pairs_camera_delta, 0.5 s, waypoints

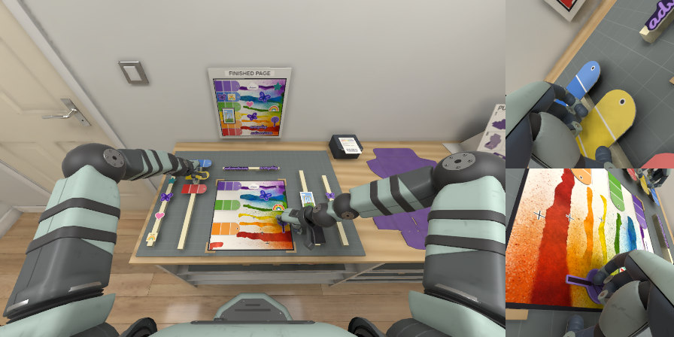R 134 224 689, 6 68 73, -81 -39 43, 27, tips 13 11 91, 13 66 90, 5 36 60, -8 33 54. L -252 33 834, 1 64 77, 1 77 -64, 26, tips 13 -12 91, 13 -65 92, 5 -36 62, -9 -34 56. Base. Head 0 50. Camera 683, 0 -64 -76

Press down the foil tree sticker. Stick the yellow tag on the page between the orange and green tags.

R: position x=-5 y=-24 z=-6 rotation rx=+1.4 ry=+3.4 rz=+6.9 grip=-7 thumb thumb_x=+0 thumb_y=+5 thumb_z=+0 index index_x=+0 index_y=-4 index_z=+2 middle middle_x=+0 middle_y=+0 middle_z=+1 ring ring_x=+0 ring_y=+0 ring_z=+2 | L: position x=+0 y=+1 z=+2 rotation rx=-0.2 ry=+0.0 rz=+0.0 grip=-15 thumb thumb_x=+0 thumb_y=-11 thumb_z=-2 index index_x=+1 index_y=+10 index_z=-3 middle middle_x=+0 middle_y=+0 middle_z=-3 ring ring_x=+0 ring_y=+0 ring_z=-3 | base forward=+0 left=+0 turn_left=+0.0
